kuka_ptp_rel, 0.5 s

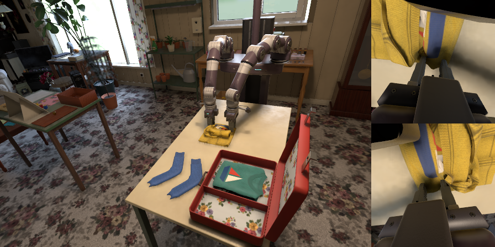R joints -7 73 4 66 0 37 -83, 562 -128 40, -1 0 -100, 100 0 -1, 34. L joints -20 74 12 50 0 44 -71, 555 6 35, -1 0 -100, -100 1 1, 34. Torso joints 747. Base. Camera 1585 287 770, -73 -43 -54, -44 89 -11

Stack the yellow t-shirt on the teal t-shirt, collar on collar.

R: PTP_REL {A1 -0.18, A2 -6.97, A3 1.45, A4 6.50, A5 -0.01, A6 -0.99, A7 0.19}
L: PTP_REL {A1 -0.46, A2 -7.92, A3 2.51, A4 6.81, A5 0.01, A6 -1.40, A7 0.45}
